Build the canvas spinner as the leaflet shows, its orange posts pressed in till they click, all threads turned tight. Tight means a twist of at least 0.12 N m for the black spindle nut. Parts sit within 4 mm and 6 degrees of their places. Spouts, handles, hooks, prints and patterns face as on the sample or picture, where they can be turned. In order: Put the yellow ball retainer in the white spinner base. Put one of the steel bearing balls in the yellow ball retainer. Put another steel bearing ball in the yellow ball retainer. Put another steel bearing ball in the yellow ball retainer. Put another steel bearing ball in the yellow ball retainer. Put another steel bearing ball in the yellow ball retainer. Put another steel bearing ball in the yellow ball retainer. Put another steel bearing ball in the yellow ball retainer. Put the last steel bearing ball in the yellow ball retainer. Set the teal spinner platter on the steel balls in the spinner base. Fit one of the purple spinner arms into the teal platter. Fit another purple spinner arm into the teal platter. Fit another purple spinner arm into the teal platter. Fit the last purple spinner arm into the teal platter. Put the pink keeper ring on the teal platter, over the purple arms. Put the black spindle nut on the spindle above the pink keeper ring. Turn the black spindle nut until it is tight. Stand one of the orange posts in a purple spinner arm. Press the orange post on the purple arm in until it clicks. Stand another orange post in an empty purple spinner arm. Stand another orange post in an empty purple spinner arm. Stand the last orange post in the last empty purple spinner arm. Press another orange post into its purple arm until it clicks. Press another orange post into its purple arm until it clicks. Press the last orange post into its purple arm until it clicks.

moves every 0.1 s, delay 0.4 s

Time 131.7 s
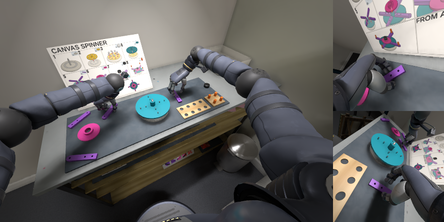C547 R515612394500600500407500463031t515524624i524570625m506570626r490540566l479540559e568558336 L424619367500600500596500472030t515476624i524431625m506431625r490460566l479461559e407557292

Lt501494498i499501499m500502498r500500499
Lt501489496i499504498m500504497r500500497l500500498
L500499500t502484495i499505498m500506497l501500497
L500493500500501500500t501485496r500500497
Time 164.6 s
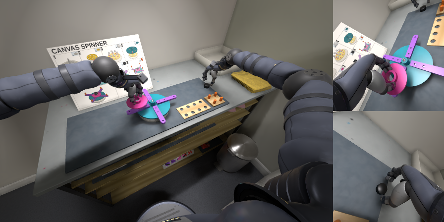C547 R565612422500600500461500592048t515515624i524578625m507578625r490540566l478539560e597552324 L470593362500600499479499402032t515478624i524430625m506430625r490458556l478459551e401542289

L503509501
hold
hold
hold
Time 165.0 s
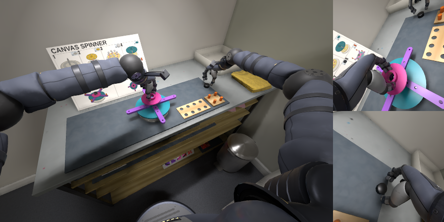C547 R565612421499600500461500592048t515515624i524578625m507578625r490540566l478539560e597552324 L482597367500600500481499402032t515478624i524430625m506430625r490458556l478459551e412544295

L500500500
L499502500
L499504499
L500505499
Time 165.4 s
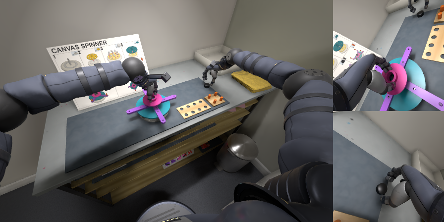C547 R565612422499600500461500592048t515515624i524578625m507578625r490540566l478539560e597552324 L482597367500600500481500402032t515478624i524430625m506430625r490458556l478459551e412545295

L500505499
L500505500
L500505500
L500505500
